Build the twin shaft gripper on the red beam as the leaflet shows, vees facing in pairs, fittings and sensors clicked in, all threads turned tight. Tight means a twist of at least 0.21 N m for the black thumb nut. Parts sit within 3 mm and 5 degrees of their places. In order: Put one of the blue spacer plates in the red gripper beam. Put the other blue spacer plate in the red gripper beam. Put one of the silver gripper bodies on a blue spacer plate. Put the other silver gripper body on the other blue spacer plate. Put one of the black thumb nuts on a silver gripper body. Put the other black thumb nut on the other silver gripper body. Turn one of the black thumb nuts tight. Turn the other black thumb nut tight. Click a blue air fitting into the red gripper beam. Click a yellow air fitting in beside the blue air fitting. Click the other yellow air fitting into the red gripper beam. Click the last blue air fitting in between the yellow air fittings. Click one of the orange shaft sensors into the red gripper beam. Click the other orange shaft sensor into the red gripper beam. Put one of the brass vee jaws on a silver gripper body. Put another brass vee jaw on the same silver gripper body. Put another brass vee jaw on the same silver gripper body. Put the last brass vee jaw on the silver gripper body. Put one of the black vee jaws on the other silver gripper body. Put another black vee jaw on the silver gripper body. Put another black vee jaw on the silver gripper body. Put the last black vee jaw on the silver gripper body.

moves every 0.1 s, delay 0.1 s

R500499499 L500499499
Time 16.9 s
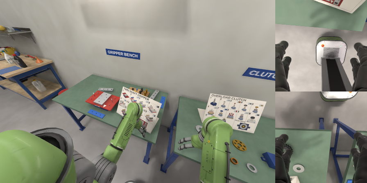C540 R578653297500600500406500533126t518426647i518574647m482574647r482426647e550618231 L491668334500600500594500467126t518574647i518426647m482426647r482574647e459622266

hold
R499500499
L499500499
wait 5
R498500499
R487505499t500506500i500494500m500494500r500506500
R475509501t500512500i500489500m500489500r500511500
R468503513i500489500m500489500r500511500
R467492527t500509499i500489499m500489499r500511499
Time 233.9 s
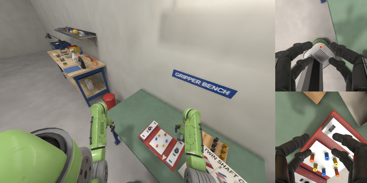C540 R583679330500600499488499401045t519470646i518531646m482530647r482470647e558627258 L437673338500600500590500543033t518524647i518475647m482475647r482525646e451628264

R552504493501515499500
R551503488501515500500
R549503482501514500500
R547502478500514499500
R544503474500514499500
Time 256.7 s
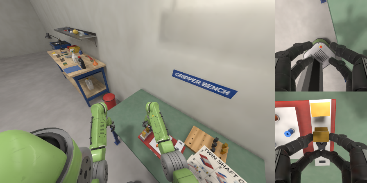C540 R521682348500600499429501570028t519479646i518522647m482506642r482492642e536627273 L437673338500600500590500543033t518524647i518475647m482475647r482525646e451628264

R501498499t500498500i500502500m500502500r500498500
R501489499t500491500i500508500m500515503r500486502
R502479498t500489500i500509499m500519503r500482503
R510469494t500493501i500506500m500519504r500483504
R521466488t500499500i500502500m500512502r500489502
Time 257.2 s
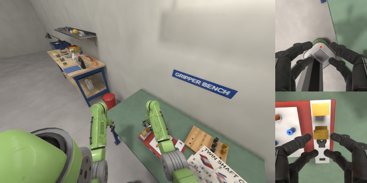C540 R522676348500600499429500570044t519470646i518529646m482520644r482479644e537626273 L437673338500600500590500543033t518524647i518475647m482475647r482525646e451628264

R532473483m500507501r500494501
R541484479t500501500m500503501r500496501e517496483
R546493477m500502501
R547498476
R546502477
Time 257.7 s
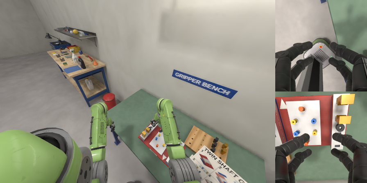C540 R541666338499600500429499570045t519470647i518530646m482530647r482470647e545626263 L437673338501600500590500543033t518524647i518475647m482475647r482525646e451628264

R545504477
R546505476
R546505476
R545506477
R543507478500499499500
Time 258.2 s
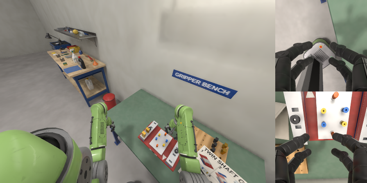C540 R565669326499600500429500570045t519470647i518530646m482530647r482470647e553628253 L437673338501600500590500543033t518524647i518475647m482475647r482525646e451628264

R537507480
R529506484
R517504491
hold
hold
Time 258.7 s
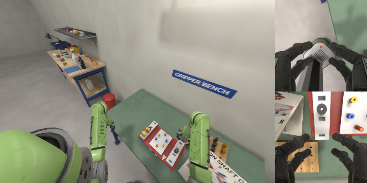C540 R580672319500600500428500570045t519470647i518530646m482530647r482470647e555630249 L437673338500600500590500543033t518524647i518475647m482475647r482525646e451628265

hold
hold
hold
R499500498
hold
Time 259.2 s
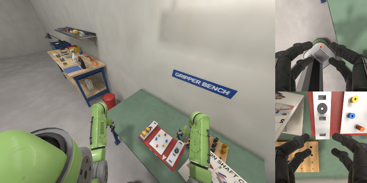C540 R580672319500600500428500570045t519470647i518530646m482530647r482470647e555630249 L437673338500600500590500543033t518524647i518475647m482475647r482525646e451628264

hold
hold
B503498500
B513490500
R501500500 B526481501
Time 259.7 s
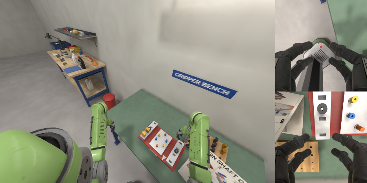C540 R581671320501600500428501570045t519470647i518530646m482530647r482470647e557630249 L439673339501600500590499543033t518524647i518475647m482475647r482525646e453628266

B536474501
B539471501
B537472501
B529478501
B516489500
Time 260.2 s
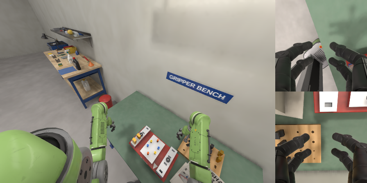C540 R578673317499600499428500570045t519470647i518530646m482530647r482470647e550629245 L435673337499600499590501543033t518524647i518475647m482475647r482525646e446627261

hold
hold
hold
hold
hold
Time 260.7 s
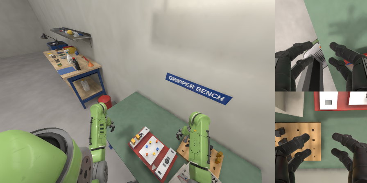C540 R581671319501600500428501570045t519470647i518530646m482530647r482470647e558630250 L438673339501600500590499543033t518524647i518475647m482475647r482525646e453628266

hold
hold
hold
hold
R499497496 L497499497
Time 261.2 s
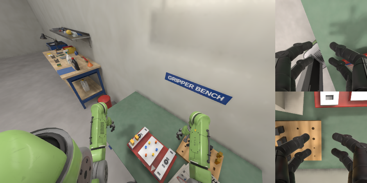C540 R579672318500600500428500570045t519470647i518530646m482530647r482470647e555630248 L437673338500600500590500543033t518524647i518475647m482475647r482525646e450628264

R511499495500497500500
R525503493500493500500
R537507490500483500500
R545508487500472500500
R547507485500467500500
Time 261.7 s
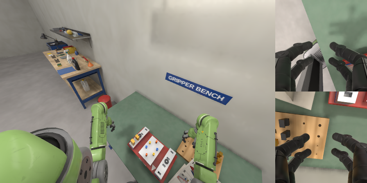C540 R597675314500600500410500544045t519470647i518530646m482530647r482470647e560629248 L437673338500600500590500543033t518524647i518475647m482475647r482525646e451628264

R546507484501465500500
R544508484501465499500
R545508485500465499500
R545509485500464499500
R545511486500464499500
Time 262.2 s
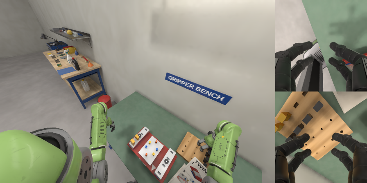C540 R619679307499600500401499485045t519470647i518530646m482530647r482470647e570626249 L437673339500600500590500543033t518524647i518475647m482475647r482525646e451628265

R545515486500465499500
R543517486501465499500
R539523486501469499500
R534529488501476499500
R522532492500486499500
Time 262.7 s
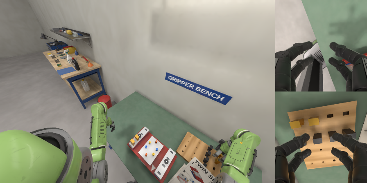C540 R643692300498600500428499431045t519470647i518530646m482530647r482470647e582623251 L437673338500600500590500543033t518524647i518475647m482475647r482525646e451628265

R510530496
R502518499501499498500
hold
hold
hold
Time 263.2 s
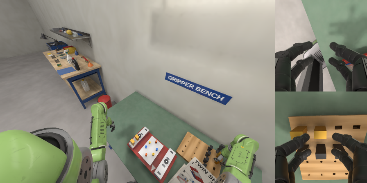C540 R644699299500600500429500429045t519470647i518530646m482530647r482470647e584625252 L437673338500600500590500543033t518524647i518475647m482475647r482525646e451628264

R499500499500500500500
hold
R499505500t500506500i500495500m500494500r500506500
R499515501t500511500i500489500m500488500r500512500
R499519501t500512500i500488500m500488500r500512500
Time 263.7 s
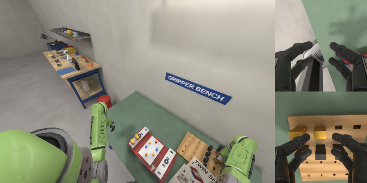C540 R644702299499600500429500429036t519475647i518526647m482525647r482474647e585626252 L437673338500600500590500543033t518524647i518475647m482475647r482525646e451628265

R499516500t500511500i500488500m500488500r500512500
R499509499t500503499i500496499m500495498r500505498
R499504498500501500500t500505497i500491496m500493496r500507496
Rt500512496i500484495m500489496r500511496
R499501499500500500500t500513496i500484495m500489496r500511496
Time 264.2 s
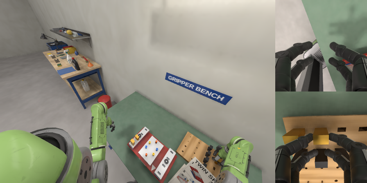C540 R645707300500600500429500430025t519480647i518521646m482510643r482490643e586627253 L437673338500600500590500543033t518524647i518475647m482475647r482525646e451628265

Rt500514496i500484495m500491497r500509497
Rt500514496i500482494m500494498r500506498
Rt500515495i500480493m500494498r500506498
Ri500479492m500493497r500507497
R499500498t500516494i500477492m500492496r500508496
R499499498t500517494i500476491m500491496r500509496
R499497499t500518493i500475490m500489495r500511495
R499494499t500519492i500474489m500488494
R499486499t500520492i500473489m500487494r500513494
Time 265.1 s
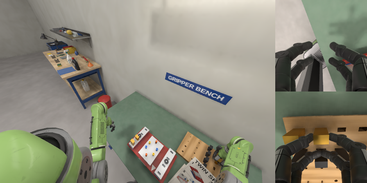C540 R644706299499600500429500430024t519480647i518521647m482506643r482494643e585627253 L437673338500600500590500543033t518524647i518475647m482475647r482525646e450628264

R498475499t500521492i500472488m500486493r500514493
R491465502t500522491i500470487m500485492r500515492
R481457505500501500500i500469485m500484491r500516491
R470457509499505500500t500523490i500467485m500483491r500517491e481491498
R460462512499510500500t500524489i500466484m500482490r500518490e478493498
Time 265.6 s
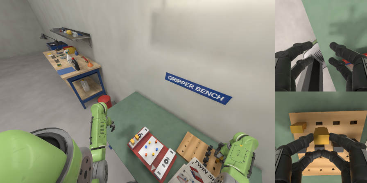C540 R637688302500600500427500432024t519481647i518521647m482505642r482495642e578624251 L437673338500600500590500543033t518524647i518475647m482475647r482525646e450628265

R454469514499514501500t500525489i500465483m500481489r500519489e477497498
R452476515500517501500t500525488e478499498
R452480516500518501500
R451483515500519501500t500524489i500466484
R450485515500519501500m500482490
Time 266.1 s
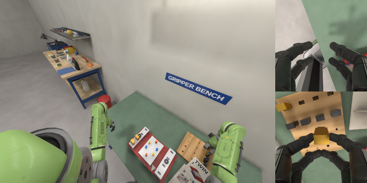C540 R612676310501600501409501458024t519481647i518521647m482505642r482495642e566624248 L437673338500600500590500543033t518524647i518475647m482475647r482525646e451628264

R449487515499519501500
R449488516499519501500
R449489516500519501500
R449491515500519501500
R449491516500519501500
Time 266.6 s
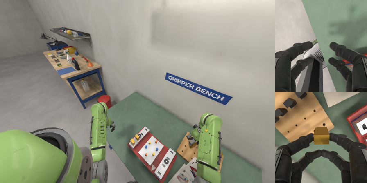C540 R588670318500600500401500488024t519481647i518521647m482505642r482495642e557625249 L437673338500600500590500543033t518524647i518475647m482475647r482525646e451628264

R449492516500519501500
R449492516500519501500
R449493515500519501500
R450493515500519500500
R449494515500518501500
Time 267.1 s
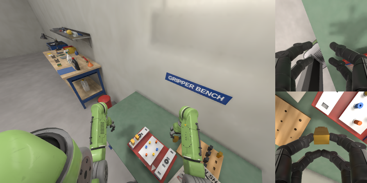C540 R560667327500600500403500524024t519481647i518521647m482505642r482495642e549626254 L437673338500600500590500543033t518524647i518475647m482475647r482525646e451628264

R449495515501518501500
R450496515501519501500e484494515
R449497515500519501500
R449499514500517501500
R449501515501516501500
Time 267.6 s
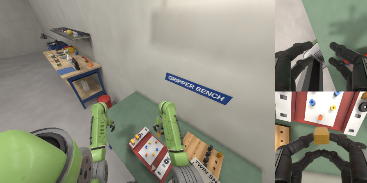C540 R530666336500600499419501559024t519481647i518521647m482505642r482495642e540625263 L437673338500600500590500543033t518524647i518475647m482475647r482525646e451628264

R450506515501513501500
R452512514501509501500
R463519511501504501500
R481523505501501501500
R494519501
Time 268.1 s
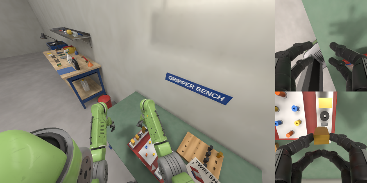C540 R509673343501600499428501570024t519481647i518521647m482505642r482495642e531626271 L438673338500600500590500543033t518524647i518475647m482475647r482525646e452628264

R500508499
hold
R502499498
hold
hold
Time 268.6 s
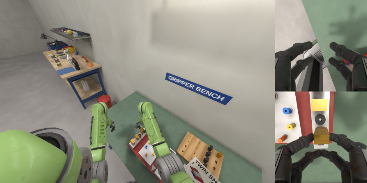C540 R508677343500600500428500570024t519481647i518521647m482505642r482495642e531628270 L437673338500600500590500543033t518524647i518475647m482475647r482525646e451628264

hold
R502500499
R503501499
hold
hold
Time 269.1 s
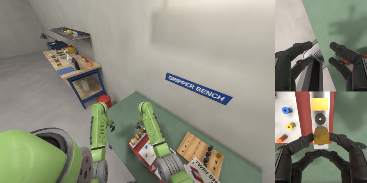C540 R509677343500600500428500570024t519481647i518521647m482505642r482495642e531628270 L438673338500600500590500543033t518524647i518475647m482475647r482525646e451628264

hold
hold
R501497498
R501498498
R501501498
R501503498
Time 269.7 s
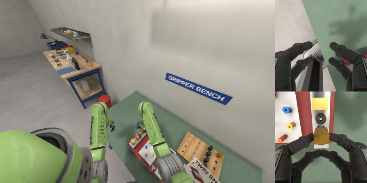C540 R509678343500600500428500570024t519481647i518521647m482505642r482495642e531628270 L438673338500600500590500543033t518524647i518475647m482475647r482525646e451628264

R501503499
R501503499
R500504498
R500504498
R501504499
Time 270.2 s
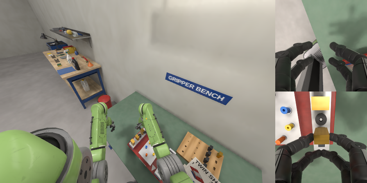C540 R509680343500600500428500570024t519481647i518521647m482505642r482495642e531629270 L438673338500600500590500543033t518524647i518475647m482475647r482525646e451628264

R501503499
R501504498
R500503498
hold
R501499499
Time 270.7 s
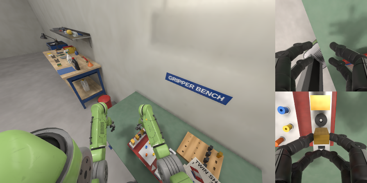C540 R509682343500600500428500570024t519481647i518521647m482505642r482495642e531630270 L438673338500600500590500543033t518524647i518475647m482475647r482525646e451628264

hold
hold
R501500498500501500500t500513495i500480493m500490495r500510495
R501499498t500501500i500498500m500499500r500501500
Rt500499500i500501500m500501500r500499500
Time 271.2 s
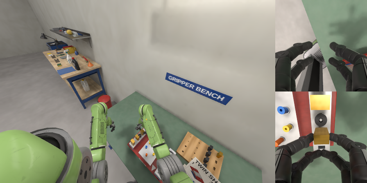C540 R509682343500600500429500570026t519480647i518522647m482506643r482494643e532630270 L438673338500600500590500543033t518524647i518475647m482475647r482525646e451628264

Rt500499500i500501500m500501500r500499500
Rt500498499i500501499m500502499r500498499
R500497499t500498500i500502500m500502500r500498500
R501488499t500492500i500507500m500513502r500487502
R504478498500501500500t500491500i500510500m500519503r500481503
R517474494t500493500i500507500m500518503r500482503
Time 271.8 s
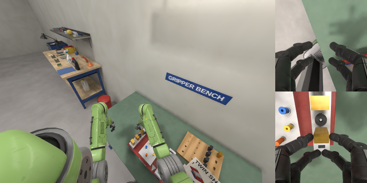C540 R509679343500600500429500570036t519475647i518527647m482513644r482487644e532628270 L438673338500600500590500543033t518524647i518475647m482475647r482525646e451628264

R532474491500502500500i500502500m500513502r500488502
R544482487500506500500r500493501
R550490486499509500500
R552496485499513499500i500499499
R552499486499516499500m500501500
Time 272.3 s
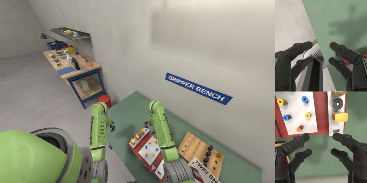C540 R529669338499600501437499578045t519470647i518531647m482529646r482471646e541629264 L438673338501600500590500543033t518524647i518475647m482475647r482525646e451628264

R552502486499517499500
R552503486499518500500e518501487
R552503485500518500500
R552504485500518499500
R551505485500517499500
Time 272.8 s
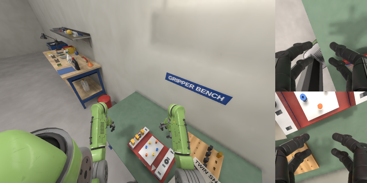C540 R560671330499600501469499595045t519470647i518530646m482530646r482470646e551631257 L437673338501600500590500543033t518524647i518475647m482475647r482525646e451628264

R551506485499517499500
R552505486499518499500
R551505487500518499500
R550507486500517499500
R550507485500517499500
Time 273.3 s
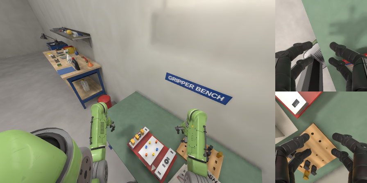C540 R585674323500600500498500600045t519470647i518530646m482530646r482470646e560633254 L437673338500600500590500543033t518524647i518475647m482475647r482525646e451628264

R550506485500518499500
R550507486500518500500
R550508486500517500500
R550508486500517499500
R550509486500518499500
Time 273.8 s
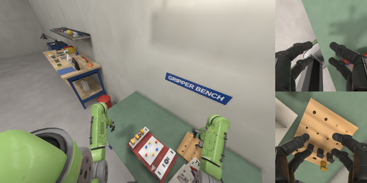C540 R615679315499600500534501594045t519470647i518530646m482530646r482470646e571634255 L437673338500600500590500543033t518524647i518475647m482475647r482525646e451628264

R550509486500518499500
R549510486500517499500
R548511486501517499500
R548513487501516499500
R548515487500514499500
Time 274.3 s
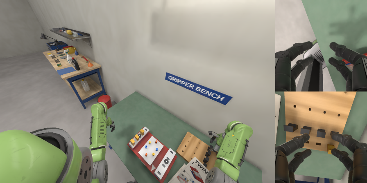C540 R642685308499600500562501578045t519470647i518530646m482530646r482470646e585630257 L437673338500600500590500543033t518524647i518475647m482475647r482525646e451628264

R545519487500510498500
R541523488501507498500
R529527492501504499500
R516526496
R505516498
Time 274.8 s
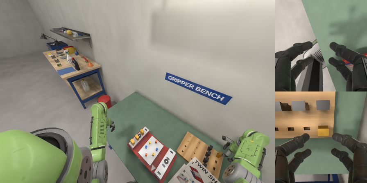C540 R660697303498600499571501570045t519470647i518530646m482530646r482470646e599620260 L437673338500600500590500543033t518524647i518475647m482475647r482525646e450628264

R500505500
hold
hold
hold
hold
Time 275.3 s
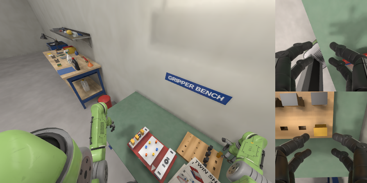C540 R661700303500600500571500570045t519470647i518530646m482530646r482470646e600620260 L437673338500600500590500543033t518524647i518475647m482475647r482525646e451628264

R498499500
hold
hold
hold
R498507498t500507499i500495500m500495500r500505500
R498516498500499499500t500512499i500489500m500489500r500511500
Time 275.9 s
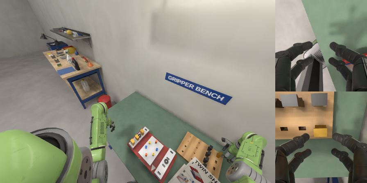C540 R661702303500600500571500571043t519471647i518530646m482529646r482471646e600620260 L437673338500600500590500543033t518524647i518475647m482475647r482525646e451628264

R499515498t500513499i500489500m500488500r500511500
R499509499t500511500i500489500m500488500r500511500
R499504499t500499500i500501500m500495500r500505500
R499502499500501500500m500495500r500504500
Rt500508497i500490497m500493497r500507497
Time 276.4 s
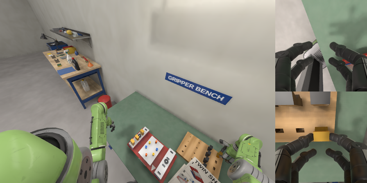C540 R661707303500600500571500571029t519479647i518524647m482516647r482483646e601618261 L437673338500600500590500543033t518524647i518475647m482475647r482525646e451628265

R499499499500500500500t500520492i500472489m500477489r500523489
Rt500531485i500459478m500465478r500535478
Rt500532483i500456474m500467478r500533478
Rm500472481r500528482
hold
R499497500
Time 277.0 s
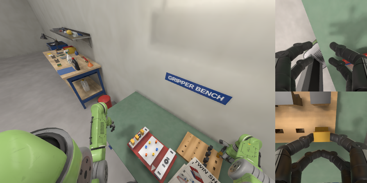C540 R661707303500600500571500571023t519482646i518521646m482504641r482495641e601618261 L437673338500600500590500543033t518524647i518475647m482475647r482525646e451628264

R499496500
R499493499
R499489499
R498481499
R496472500500499500500
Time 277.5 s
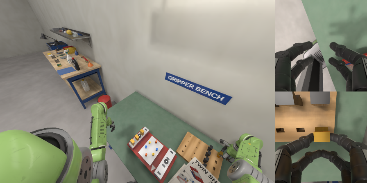C540 R661704303500600500571500571023t519482646i518521646m482504641r482495641e599620260 L437673338500600500590500543033t518524647i518475647m482475647r482525646e450628264

R486464503500498500500
R476458507500498500500
R465460511500494500500
R458467513500490501500
R454474515499487501500
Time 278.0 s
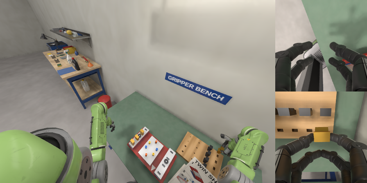C540 R649685307501600501565499576023t519482646i518521646m482504641r482495641e588628257 L437673338500600500590500543033t518524647i518475647m482475647r482525646e450628264

R453478516499484501500
R451482516499482501500
R450484516500482501500
R450486517500482501500e478498502
R450487517499482501500
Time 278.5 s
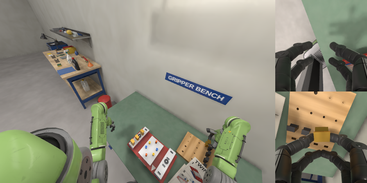C540 R622674317501600501536499593023t519482646i518521646m482504641r482495641e574631257 L437673338500600500590500543033t518524647i518475647m482475647r482525646e451628264

R449489516499482501500
R449490516500481501500
R449491517500481501500
R449491517500482501500
R450492516500482501500
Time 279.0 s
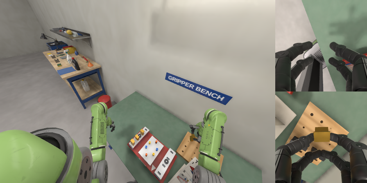C540 R598669325501600501506499600023t519482646i518521646m482504641r482495641e563630259 L437673338500600500590500543033t518524647i518475647m482475647r482525646e451628264

R449493516500482501500
R449493516500482501500
R450493516500482501500
R451494516500482501500
R450495516500482501500
